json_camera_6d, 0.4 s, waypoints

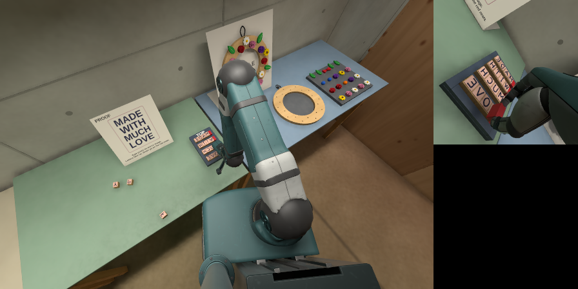R 20 39 971, 15 28 95, -60 -74 31, 12, tips 15 28 124, 15 66 125, 7 44 67. Base. Camera 945, 0 -49 -87
{"arm": {"position": [0.020, 0.039, 0.971], "rotation": [-0.785, 0.617, -0.062, -0.603, -0.735, 0.309], "gripper": 0.012, "thumb": [0.015, 0.028, 0.124], "index": [0.015, 0.066, 0.125], "middle": [0.007, 0.044, 0.067]}, "base": [0.000, 0.000, 0.000]}

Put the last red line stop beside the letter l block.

{"arm": {"position": [0.038, 0.012, 0.994], "rotation": [-0.832, 0.553, -0.031, -0.536, -0.790, 0.298], "gripper": 0.000, "thumb": [0.016, 0.040, 0.121], "index": [0.017, 0.054, 0.122], "middle": [0.007, 0.044, 0.064]}, "base": [0.000, 0.000, 0.000]}
